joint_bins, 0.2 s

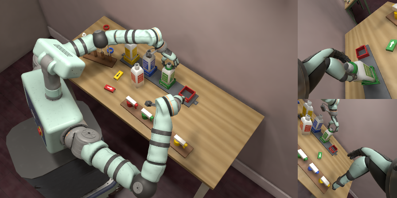R joints 71 92 -19 111 132 -103 51, 471 -302 330, 0 0 -100, 91 42 0, 81, tips 13 -10 103, 18 89 104, 3 90 105. L joints 89 29 -45 66 93 -87 29, 653 0 170, -2 0 -100, -70 71 1, 36, tips 12 -14 105, 20 -62 105, 6 -63 105. Torso joints 179. Base. Camera 75 -755 1385, 27 45 -85, 86 -51 0

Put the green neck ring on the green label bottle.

128 128 128 128 128 128 128 255 128 128 128 128 128 128 128 128 128 129 128 128 128 129 127 129 126 128 130 128 128 126 128 128 126 128 128 128 128 128
